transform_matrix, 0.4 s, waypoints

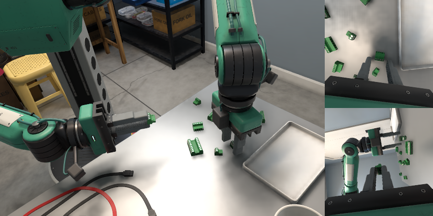R 549 424 114, -19 98 0, -1 0 -100, 14. L 552 616 24, -1 0 -100, 92 38 -1, 35. Camera 939 515 473, -76 -9 -64, -2 99 -12
right matrix: 0.982 -0.007 -0.190 0.549 0.190 0.003 0.982 0.424 -0.006 -1.000 0.005 0.114; gripper: 0.014
left matrix: -0.384 0.923 -0.007 0.552 0.923 0.384 -0.003 0.616 0.000 -0.008 -1.000 0.024; gripper: 0.035

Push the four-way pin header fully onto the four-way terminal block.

right matrix: 0.981 -0.007 -0.195 0.550 0.195 0.001 0.981 0.424 -0.007 -1.000 0.002 0.114; gripper: 0.000
left matrix: -0.383 0.924 -0.012 0.552 0.924 0.383 0.001 0.616 0.005 -0.011 -1.000 0.014
